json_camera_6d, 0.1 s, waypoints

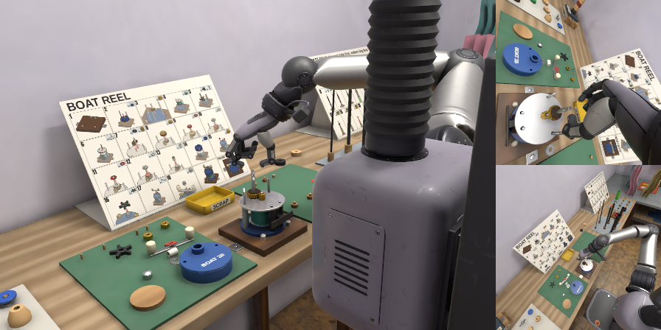R 9 6 838, 5 94 35, -100 2 9, 17, tips 14 18 91, 14 61 91, 5 36 63, -9 34 56. Base. Camera 429, -5 -94 -35
{"arm": {"position": [0.009, 0.006, 0.838], "rotation": [-0.073, 0.353, -0.933, -0.996, 0.023, 0.087], "gripper": 0.017, "thumb": [0.014, 0.018, 0.091], "index": [0.014, 0.061, 0.091], "middle": [0.005, 0.036, 0.063], "ring": [-0.009, 0.034, 0.056]}, "base": [0.000, 0.000, 0.000]}

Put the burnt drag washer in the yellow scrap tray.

{"arm": {"position": [0.008, 0.009, 0.837], "rotation": [-0.086, 0.350, -0.933, -0.995, 0.019, 0.099], "gripper": 0.017, "thumb": [0.014, 0.019, 0.091], "index": [0.014, 0.060, 0.092], "middle": [0.005, 0.036, 0.062], "ring": [-0.009, 0.034, 0.056]}, "base": [0.000, 0.000, 0.000]}
